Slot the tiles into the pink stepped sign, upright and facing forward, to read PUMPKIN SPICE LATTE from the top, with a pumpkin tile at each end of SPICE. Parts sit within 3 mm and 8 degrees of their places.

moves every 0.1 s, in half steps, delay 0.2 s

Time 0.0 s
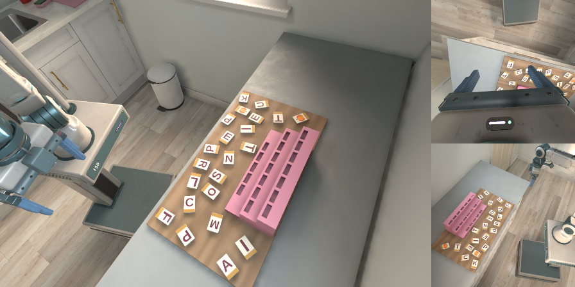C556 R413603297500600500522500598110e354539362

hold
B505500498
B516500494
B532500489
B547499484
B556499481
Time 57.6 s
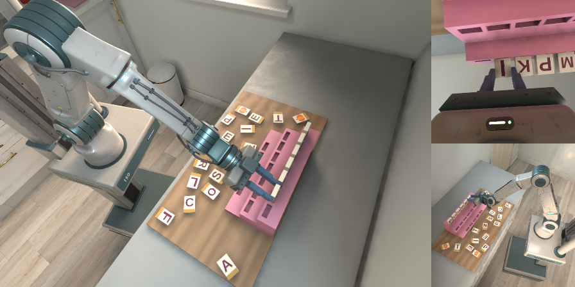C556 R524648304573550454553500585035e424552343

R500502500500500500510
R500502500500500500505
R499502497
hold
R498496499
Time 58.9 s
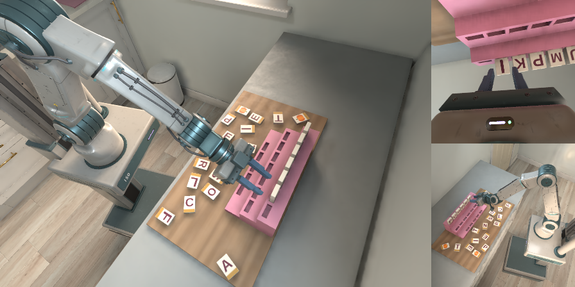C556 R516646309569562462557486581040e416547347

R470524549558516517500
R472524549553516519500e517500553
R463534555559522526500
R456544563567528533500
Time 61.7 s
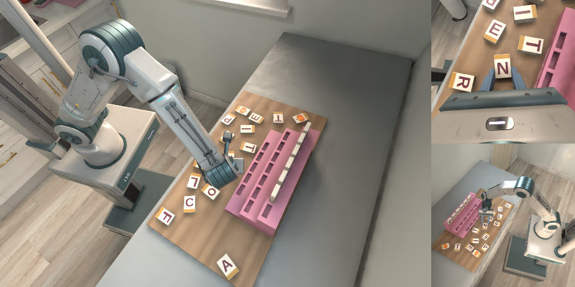C556 R494679346505582557600500490035e445565350

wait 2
R500474500498498499500
R501446496492496497500
R505416487482492491500
R509400476469486485500e433442544
R517386459458478481500
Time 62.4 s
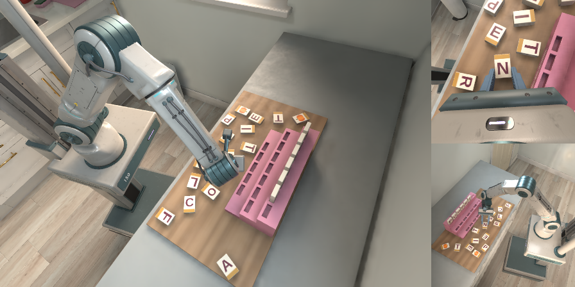C556 R494672346506584554600498492035e439560353

R524384445451474478500
R532388431447472476500
R534396423445470476500
R539404416442468473500
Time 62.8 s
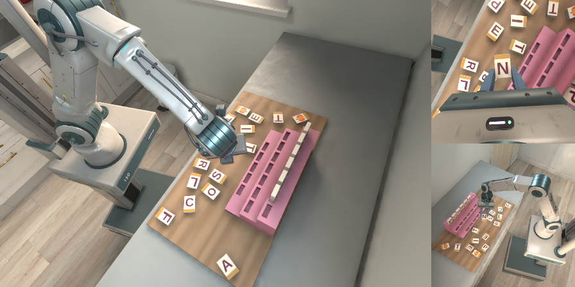C556 R498649336512595529598485510035e424549361

R541414411440466472500
R542428407436462471500
R543442405434460470500
R543466405435460468500
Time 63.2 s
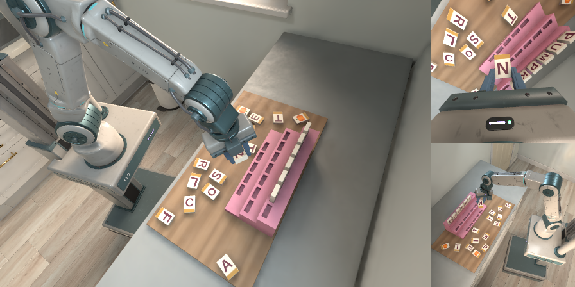C556 R506630319527596494589477540035e416545363

R541492411437460469500
R535526426443464471500
R528552440448468473500
R517566459461476479500
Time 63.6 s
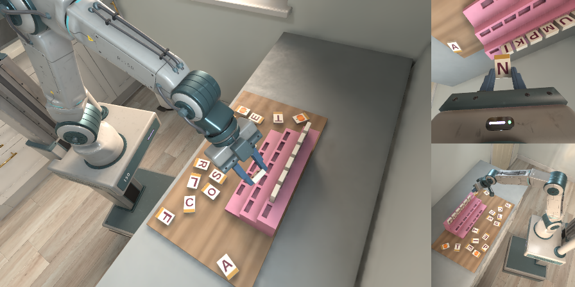C556 R514624301552578465568486572035e414544361

R509570476473482486500
R503558491484490492500
R499544497489494494500
R500526500
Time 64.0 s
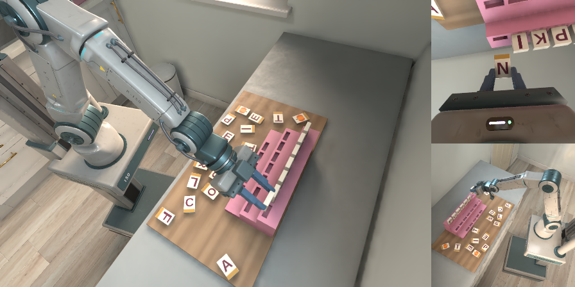C556 R517637293567560457555498584035e420547355

R498514499496498499500
R499508497
R500504500500500500500
hold
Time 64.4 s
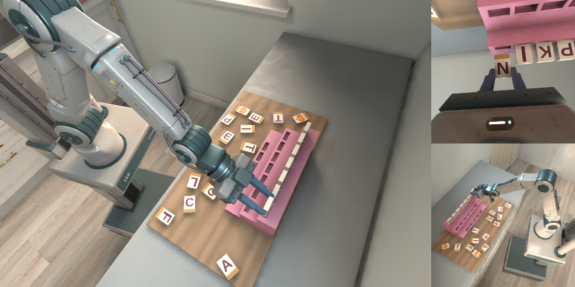C556 R517641293569557456553500585035e422548354

R500500500
hold
R499504502
R501508503
R503512503
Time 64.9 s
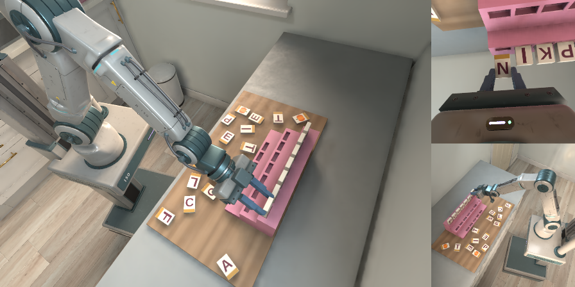C556 R517642293569557456553500585035e422548354

R503512503
R503512503
R501512503
R500512500
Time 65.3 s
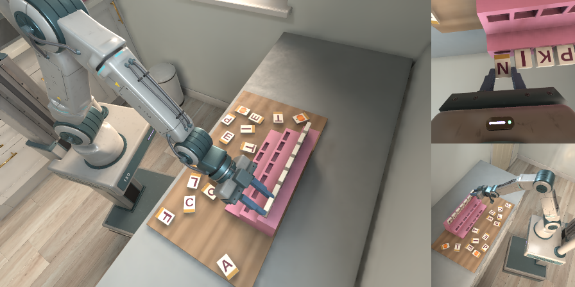C556 R518644294569557456553500585035e424549354

R500512500
R500512500
R501512498
R498508499
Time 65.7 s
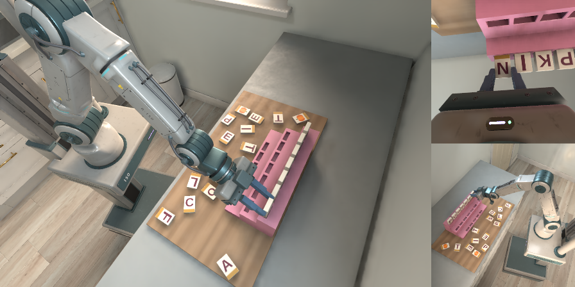C556 R518646294569557456553500585035e426550354

hold
hold
hold
R500502500500500500510
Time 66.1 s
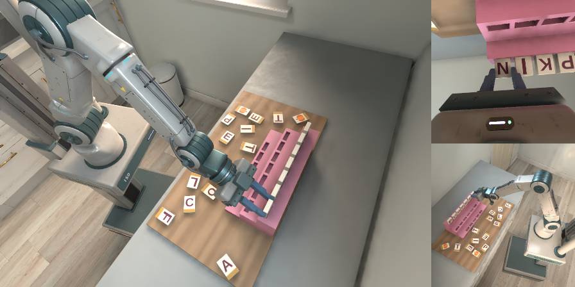C556 R518648294570557456553500585035e426551354

R501502498500500500505
hold
hold
R497496501
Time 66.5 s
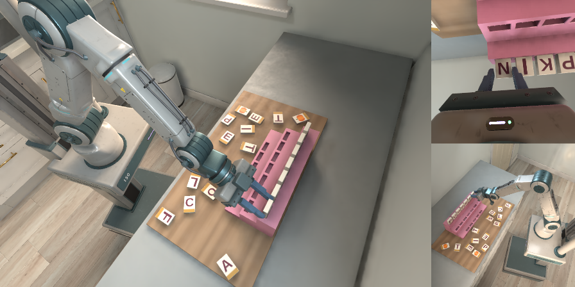C556 R518648294569557456553500585040e426551353

R490492505
R484488509499498502500
R479482511
R476484519499496508500
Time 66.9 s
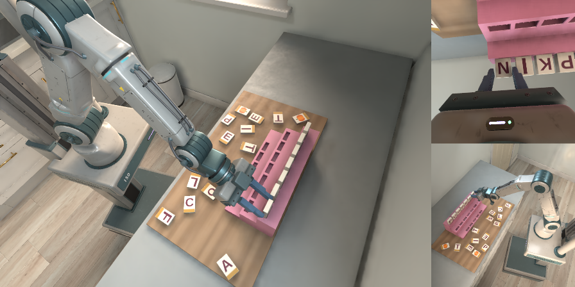C556 R516647295570557457553500585040e424550354

R475492540495484530500
R474504565491470554500
R472516588488462568500
R470528606487460572507
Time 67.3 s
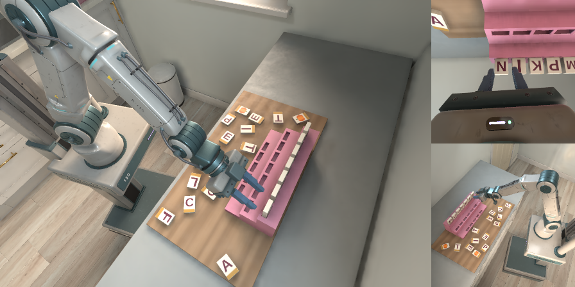C556 R511645302562569462542512590040e419546359

R469534616486458574500
R469538621486458574500
R470540623486460574500
R471544626486460574500
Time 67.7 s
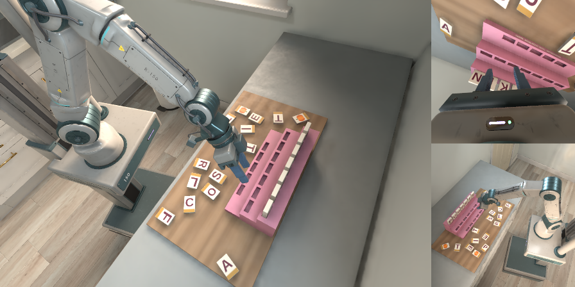C556 R505651325531590468503533595047e421547371

R471544626488460574500
R471546621488460574500
R472548619488458574500
R475550616488458574500
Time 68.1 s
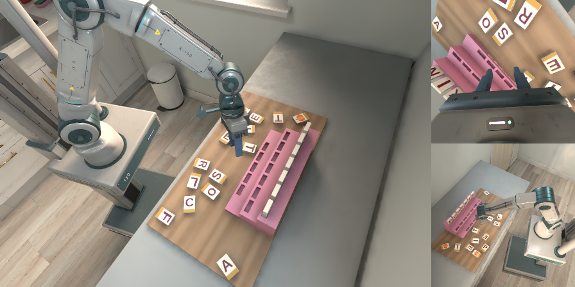C556 R500660350493593463460531586047e432555381

R479546599488462568500
R484540575489466560500
R487528546491474548500
R494518523494482534500
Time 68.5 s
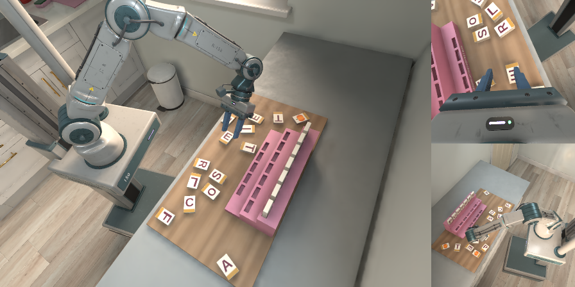C556 R496669370463578450428510569047e446572393

R497510508
R500504500501496504500
hold
R500500500500500500500
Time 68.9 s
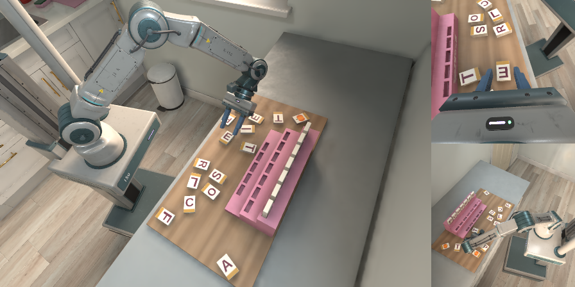C556 R495671373456571445422500562047e450578396

R500504500
R500518500
R501532498500498500500
R501534498
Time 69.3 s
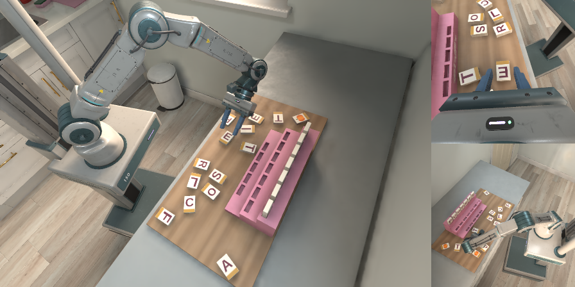C556 R495673373456571445422500562047e450579396

R500526500
R498514499
hold
hold
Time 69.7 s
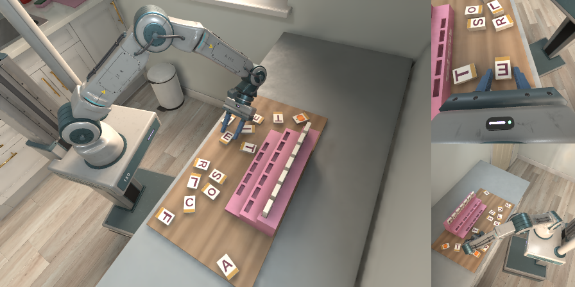C556 R495678373456571444421500561047e452582397

R500498500500500500479
hold
hold
R500500500
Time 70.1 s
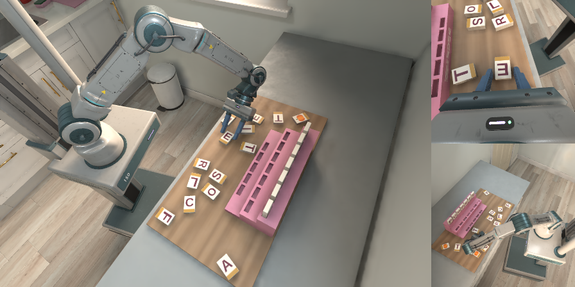C556 R495678373456571444421500561035e452582397

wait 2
R501480498501502496500
R500462494506506489500
R503456475513518469500
R504464453521528452500
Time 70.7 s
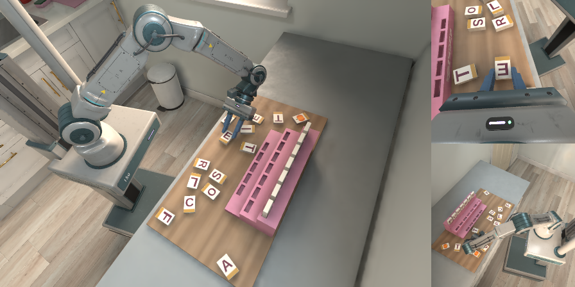C556 R495675373458573446422501563035e450578395

R509468429526538439500
R510470412526544435500
R513472407524550434500
R513474405520552433500
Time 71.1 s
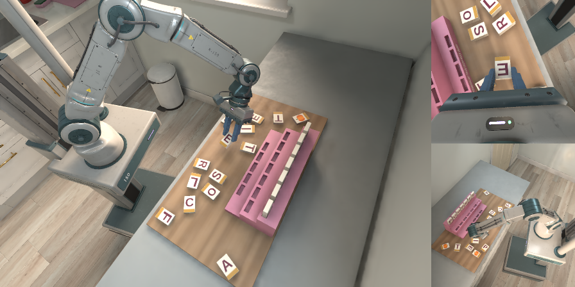C556 R496668360480592467444517581035e438561382

R513476405518552434500
R513478405516552433500
R513482407513554435500
R513486411511554436500
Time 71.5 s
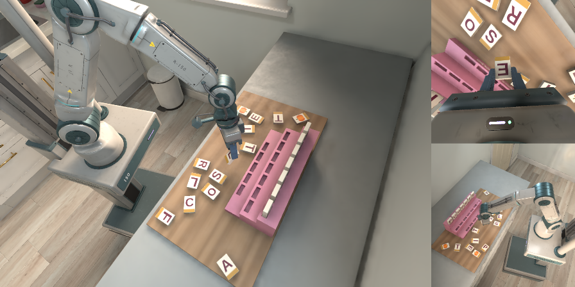C556 R499663341515597480487522597035e425550370

R513490417510554438500
R511494428507552441500
R508498443503544450500
R507502462502534460500
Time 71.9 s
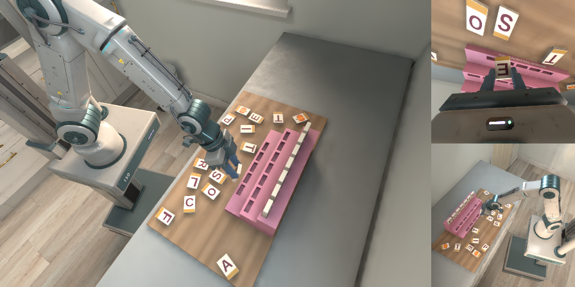C556 R501661324547584474532511594035e420546364

R506504479499526472500
R502506488500518481500e515506501
R501504498500510489500e507504498
R501502498500504494500
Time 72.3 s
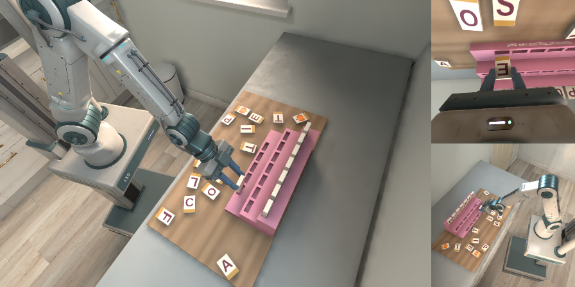C556 R502662318559573464551501586035e422548365

hold
hold
hold
hold
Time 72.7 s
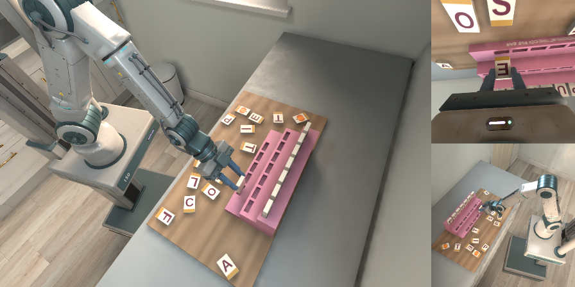C556 R502662318560571463553500585035e422548364

R498504499
R498508499
R498512499
R500512500499502502500
R500512500
R500512500
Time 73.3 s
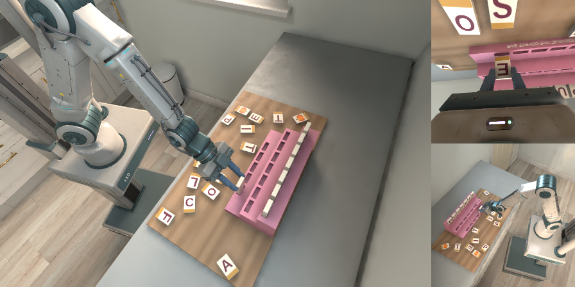C556 R502664318560571463553500585035e424549364

R499512497
R500512500
R500512500
R500512500
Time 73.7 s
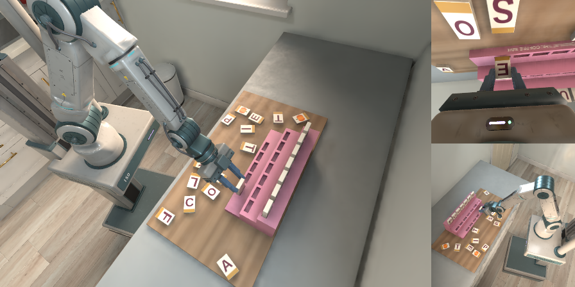C556 R502666318559571462553500584035e426550363

R500510500
R500506500
hold
hold
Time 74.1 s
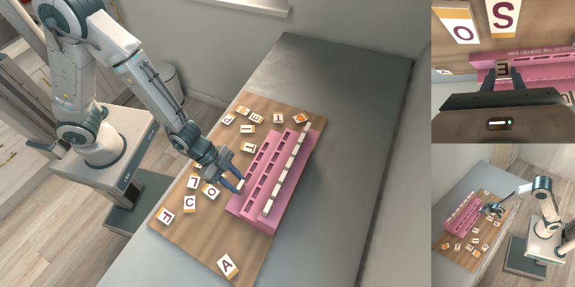C556 R502668318559571462553501585035e428551363

R500502500500500500510
R500502500500500500505
hold
hold
R493492502
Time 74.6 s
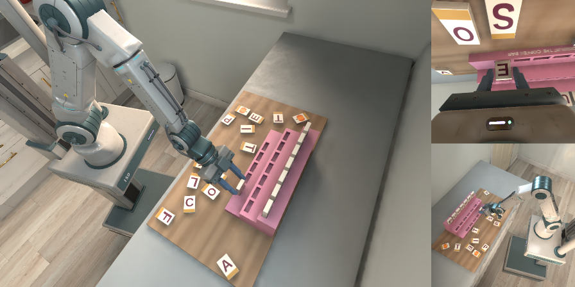C556 R502669318559571462553501585040e428551363

R479476511
R472466524504498506500
R486472538518494521500
R506488549528492540507
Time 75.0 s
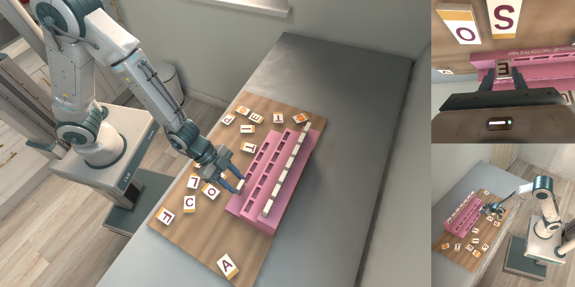C556 R499666319559571462553501585040e422548365

R524500564537492552500
R534508582536490558500
R543512588537490562500
R545518588534488565500
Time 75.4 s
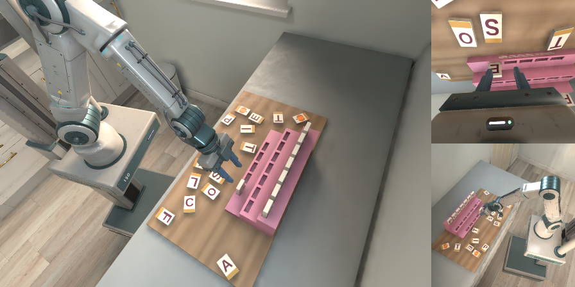C556 R501663330538591482549497587047e424549369

R547522587531488567500
R544526580528488563500
R536526566524490558500
R525526547518492549500
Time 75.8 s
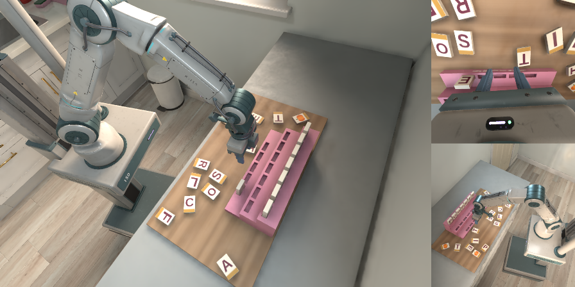C556 R510667348495600505543498590047e445565371

R516522527512494536500
R509518512508496524500
hold
hold
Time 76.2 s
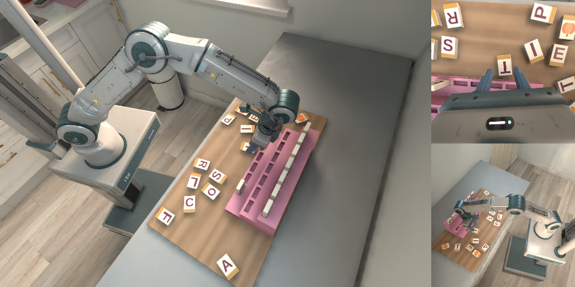C556 R515672357464592515539500592047e459582369

hold
hold
R500518500
R499534502502500501500
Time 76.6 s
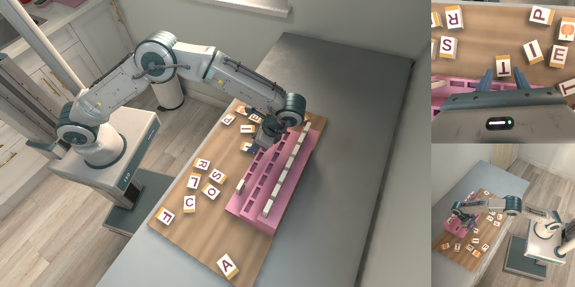C556 R515672357461591516538500592047e460583368

R499538502
R502526501
R500514500
hold
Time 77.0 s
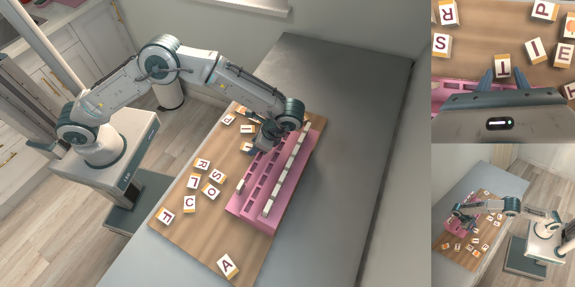C556 R515678357461590517538500592047e462586368

hold
R500498500500500500479
hold
R500500500
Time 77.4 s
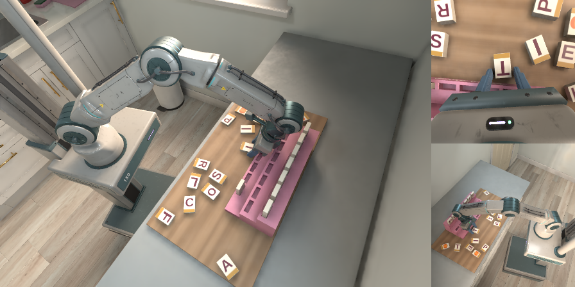C556 R515679357461591517538499592047e462587368

hold
hold
hold
R500476500499500497500
R499452497496502492500
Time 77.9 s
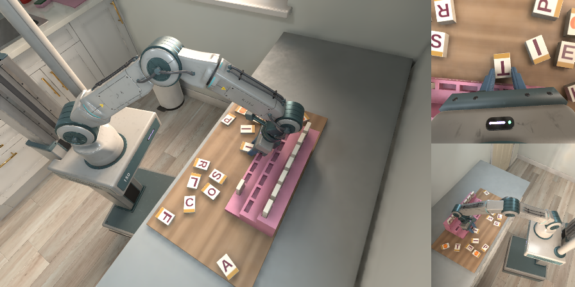C556 R515679357461590517538500592035e462587368

R497428490489504477500
R494422481480508461500
R491424465473510446500
R488434455469512438500
